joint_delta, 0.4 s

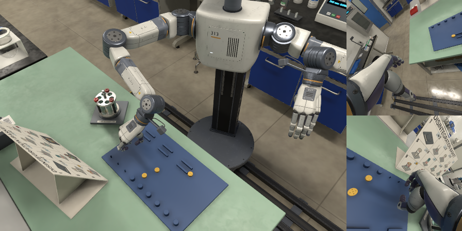R joints 97 35 -111 93 55 -85 98, 630 -237 86, -3 -14 -99, 81 -59 6, 16, tips 17 25 106, 17 69 108, 7 44 74, -10 40 66, -21 39 60. L joints 61 78 -33 129 76 -91 45, 448 330 257, 0 0 -100, -100 0 0, 96, tips 15 12 123, 21 -105 124, 4 -107 125, -13 -106 122, -28 -105 102. Torso joints 633. Base. Camera 1176 218 1008, -61 -29 -74, -37 93 -6

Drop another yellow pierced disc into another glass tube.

R442374495335472621382500t500500501m500500500r500500500l500500499 L502499501500502498500500t500500500m500499500r500501500l500500500 T499 B500500500
